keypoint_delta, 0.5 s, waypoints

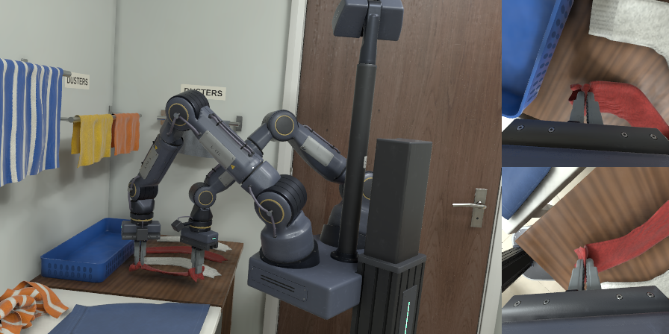R -122 498 1338, -1 100 0, -80 0 60, 3. L -300 499 1369, -1 100 0, 95 0 30, 4. Base. Camera 552, 1 13 99, 100 -8 0

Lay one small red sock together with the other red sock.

R503444531496501503503501498 L502444533505499501496499498 B500500500
